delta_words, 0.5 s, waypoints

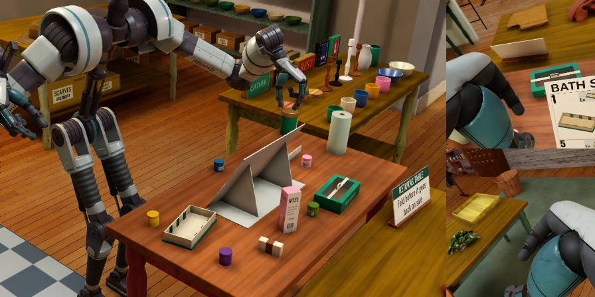R -460 640 1353, 78 62 -9, -20 11 -97, 26, tips 22 25 153, 22 88 154, 8 54 91. L 289 756 1933, -9 98 -18, -96 -4 28, 16, tips 21 -32 153, 23 -82 155, 9 -54 93. Base. Camera 1039, 3 44 90, 100 -6 0

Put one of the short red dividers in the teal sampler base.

R right 58 down 69 near 56 tipnear 13 ccw 12 tipleft 19 open 4t499497500i499505500m500500502 L right 2 down 111 away 97 tipaway 13 cw 9 tipleft 2 close 13t500492500i501512500m500500500 B500500500
